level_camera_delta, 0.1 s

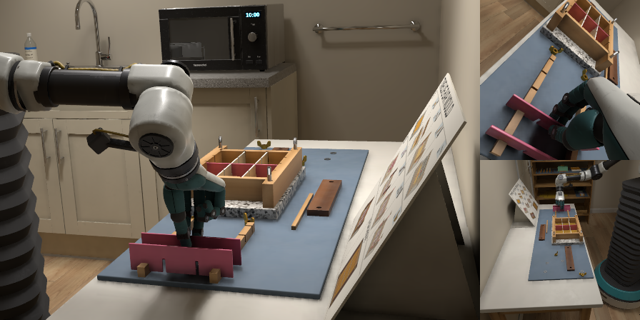R -91 339 882, 0 100 0, 27 0 96, 1, tips 15 38 125, 24 55 126, 7 54 126, -10 40 66, -21 39 60. Base. Camera 387, -1 24 97, 100 4 0

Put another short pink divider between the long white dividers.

R500500500500500500499t500506498i500498499m499497498r500500499l500500499 B500500500
